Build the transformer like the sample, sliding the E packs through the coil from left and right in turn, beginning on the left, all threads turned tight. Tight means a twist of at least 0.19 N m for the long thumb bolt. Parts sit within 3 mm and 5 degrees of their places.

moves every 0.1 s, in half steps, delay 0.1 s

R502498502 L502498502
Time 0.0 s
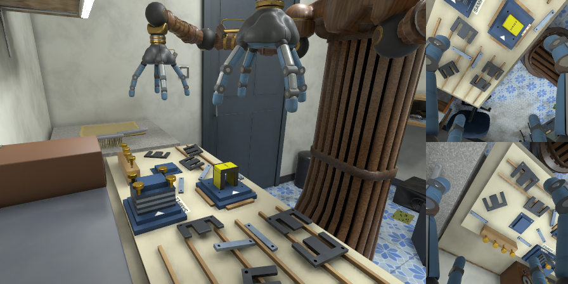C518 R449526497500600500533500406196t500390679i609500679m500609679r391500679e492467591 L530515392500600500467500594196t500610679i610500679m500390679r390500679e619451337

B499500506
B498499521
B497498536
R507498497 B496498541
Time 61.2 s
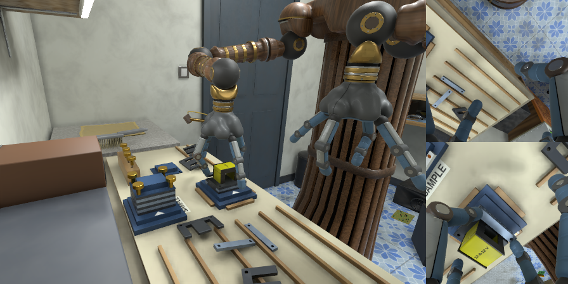C518 R509575423498600503588500548075t500454678i616500677m500548679r384500677e489494523 L576550376500600500587500549088t500554679i646500657m500446679r354500658e672475337

R504506499t500511496i503500499m500483494r498500499
Rt500503499i514500493m500492497r486500493
R502500502t500496500i519500490m500502499r479500487
R502498502t500493501i522500486m500506500r476500484
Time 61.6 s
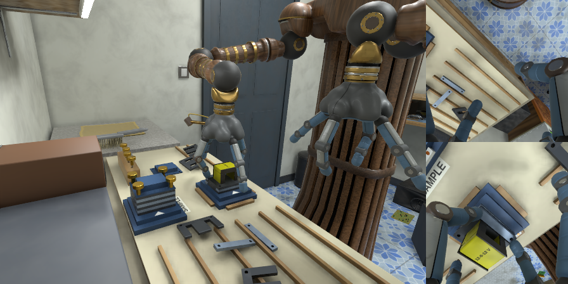C518 R509576422498600503588500548076t500452678i628500671m500547678r372500671e489494522 L576550376500600500587500549088t500554679i646500657m500446679r354500658e672475337

Rt500493500i518500487m500507500
Rt500496500r490500492
Ri506500495m500502500
hold
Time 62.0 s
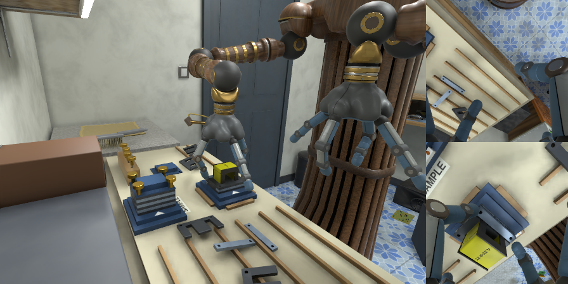C518 R509576422498600503588500548089t500446679i645500658m500554678r355500658e489494522 L576550376500600500587500549088t500554679i646500657m500446679r354500658e672475337

hold
hold
R502482502
R502462500
R498436489e499464485
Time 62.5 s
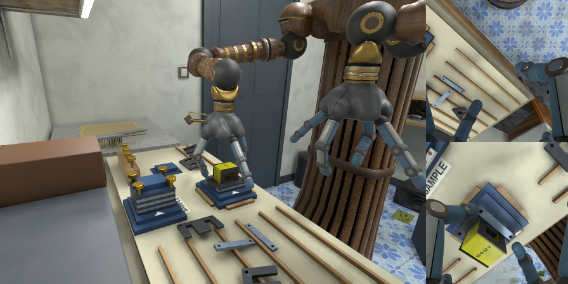C518 R509570422498600503588500548089t500446679i646500658m500554678r354500658e489493522 L576550376500600500587500549088t500554679i646500657m500446679r354500658e672475337

R491422472498500500500e501454472
R481436437496502497500
R473464409495504495500
R470496392493504495500
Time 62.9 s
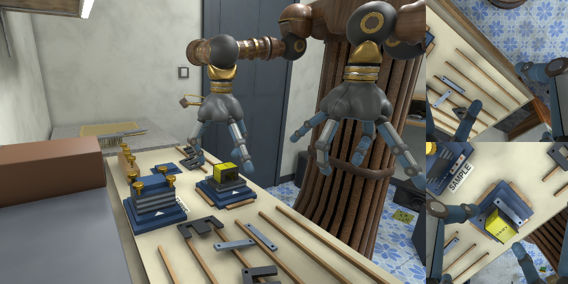C518 R504559406501600500588499547089t500446679i646500658m500554678r354500658e492486512 L576549376500600500587500549088t500554679i646500657m500446679r354500658e672475337

R469518388491504496500e546514409
R468538392490504498500e553518406
R469550398490504498500e561526406
R474558412492504498500e566530409
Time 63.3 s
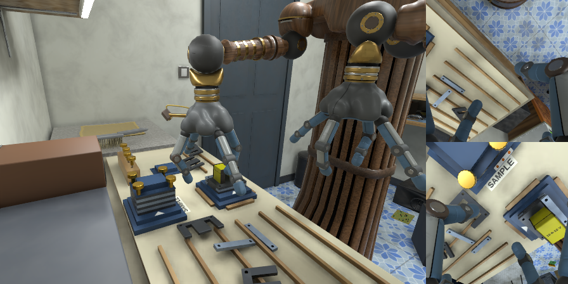C518 R498568382506600495590497544089t500446679i646500658m500554678r354500658e503490492 L576550376500600500587500549088t500554679i646500657m500446679r354500658e672475337

R476554422492504500500
R484548448
R492542478496502501500
R496528497
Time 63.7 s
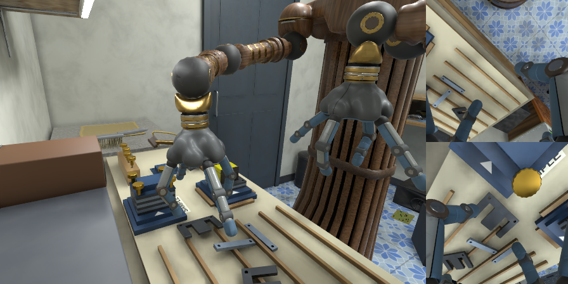C518 R495577372507600493590497543089t500446679i646500658m500554678r354500658e515494478 L576550376500600500587500549088t500554679i646500657m500446679r354500658e672475337

hold
R501500504
R504500503498500502500
hold
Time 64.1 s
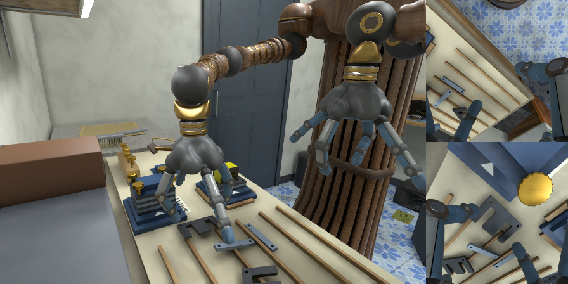C518 R495579371506600492590498543089t500446679i646500658m500554678r354500658e515495479 L576550376500600500587500549088t500554679i646500657m500446679r354500658e672475337

R501498504
hold
R503506505
R505518505
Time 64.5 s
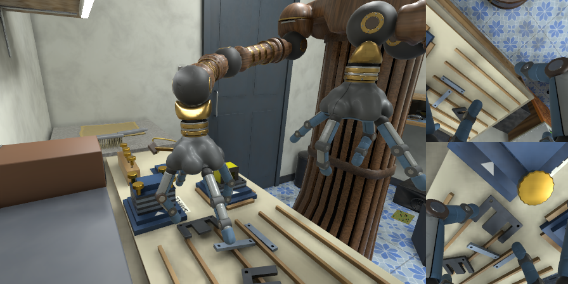C518 R495580372506599492590498543089t500446679i646500658m500554678r354500658e514496479 L576550376500600500587500549088t500554679i646500657m500446679r354500658e672475337

R505526505
R501524504
R501514504
hold
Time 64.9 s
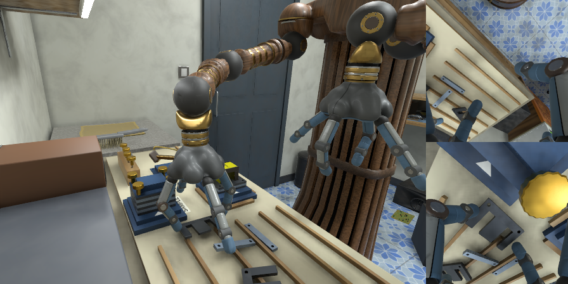C518 R495585372506599492590498543089t500446679i646500658m500554678r354500658e516499479 L576550376500600500587500549088t500554679i646500657m500446679r354500658e672475337

hold
Rt500501500
R501498504t500506500m500494500
Rt500512500m500489500
Rt500512500m500489500
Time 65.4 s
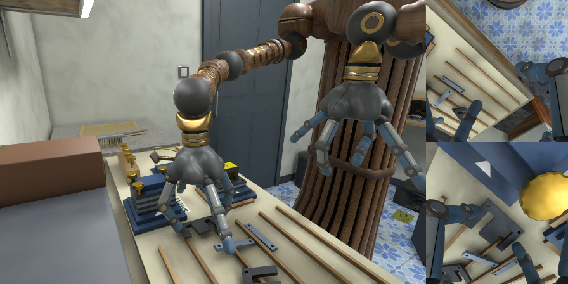C518 R495585372506599492590499543082t500449679i646500658m500551679r354500658e515499479 L576550376500600500587500549088t500554679i646500657m500446679r354500658e672475337

Rt500501500m500498500
Rt500512495i497500502m500481493r504500504
Rt500523490i494500505m500466485r507500506
Rt500530486i492500506m500458479r508500506
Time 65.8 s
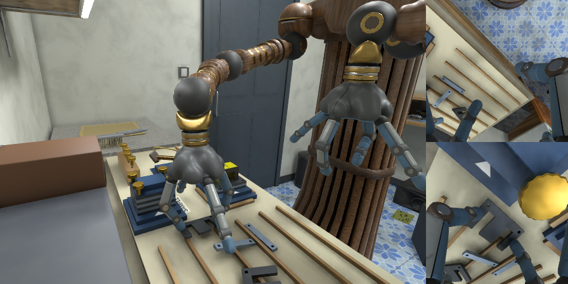C518 R495585372506599492590498543075t500453679i644500659m500548679r356500659e515499479 L576550376500600500587500549088t500554679i646500657m500446679r354500658e672475337

Ri492500506r508500506
Ri492500506r508500506
Ri492500505r508500505
Ri492500505r508500505
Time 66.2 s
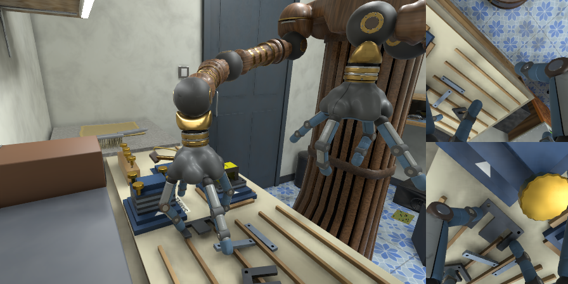C518 R495585372506599492590498543075t500454679i635500666m499548679r366500667e515499479 L576550376500600500587500549088t500554679i646500657m500446679r354500658e672475337

Ri492500505r508500505
Ri492500505r508500505
Ri492500505r509500505
R502498502i491500504
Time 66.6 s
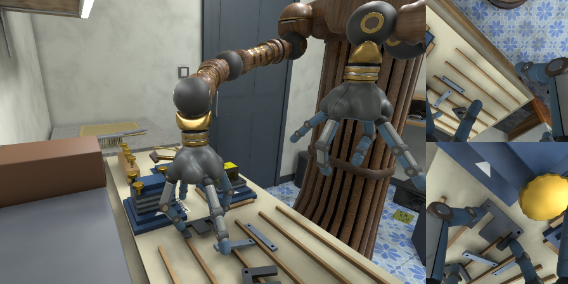C518 R495585372506599492590498543075t500454679i624500673m499548679r377500674e515499479 L576550376500600500587500549088t500554679i646500657m500446679r354500658e672475337

R502496502i492500504r505500502
R502492502r504500502
R503486505
R503482505
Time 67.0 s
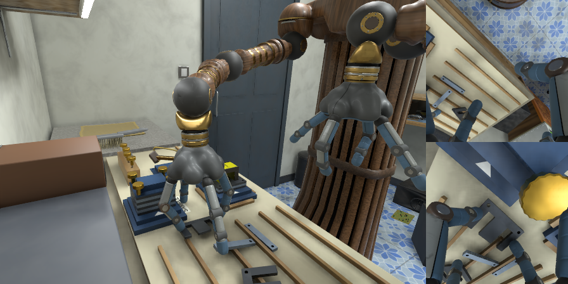C518 R495584372506599492590498543075t500454679i616500677m499548679r383500676e515498479 L576550376500600500587500549088t500554679i646500657m500446679r354500658e672475337

R502472509
R501460515500498500500e491480502
R505446536502498500500e471472525
R513436561506498503500e454472550
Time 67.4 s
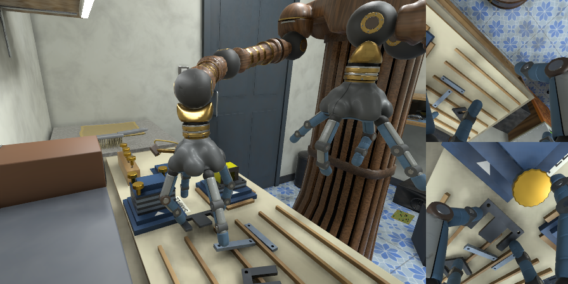C518 R496578374505600492590499544075t500454679i616500677m499548679r384500677e510494484 L576550376500600500587500549088t500554679i646500657m500446679r354500658e672475337

R514426584507498503500e445468565
R516418595507498503500e446462571
R519422603509496504500e452462570
R522434610511496504500e458464571
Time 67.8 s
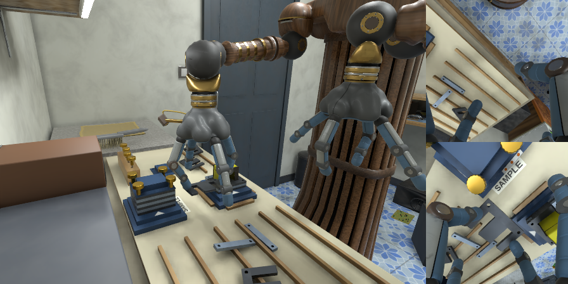C518 R498562392501600496589501545075t500454679i616500677m499548679r384500677e497486502 L576550376500600500587500549088t500554679i646500657m500446679r354500658e672475337

R522452616513496505500e463474574
R521474624514496503500e467484575
R520502618512496502500e473498574
R519532603512498502500e483514558
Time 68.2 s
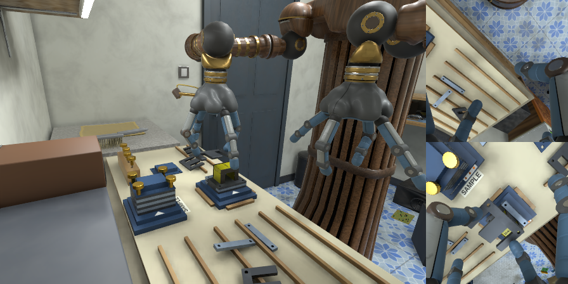C518 R503554417496600504588501547075t500454679i616500677m499548679r384500677e488482520 L576550376500600500587500549088t500554679i646500657m500446679r354500658e672475337

R515556572510498502500e491524537
R508572534e500538510
R503568507e505538495
R502550500e506528491
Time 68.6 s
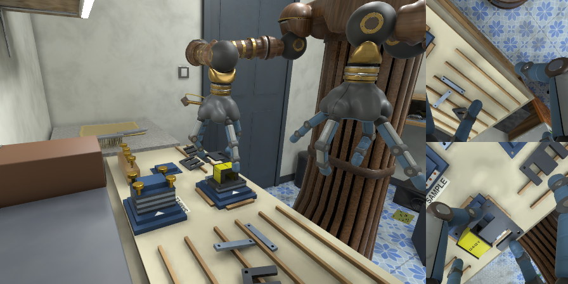C518 R505567430495600508587500549075t500454679i616500677m499548679r384500677e487488526 L576549376500600500587500549088t500554679i646500657m500446679r354500658e672475337

R502528502
hold
R501498504
hold
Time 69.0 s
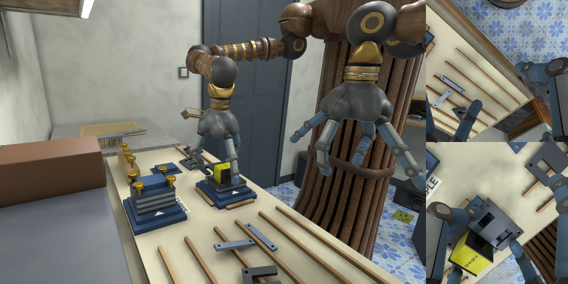C518 R505573430495599509587500549075t500454679i616500677m499548679r384500677e488491525 L576550376500600500587500549088t500554679i646500657m500446679r354500658e672475337

R502498502
R502500498
R505500497
R510500490500502500500
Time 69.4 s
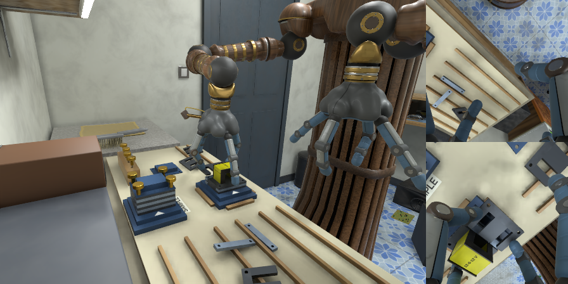C518 R505573429495599509587500549075t500454679i616500677m499548679r384500677e488491525 L576550376500600500587500549088t500554679i646500657m500446679r354500658e672475337

R514498478
R520498469500500500500
R523498464
R521498465
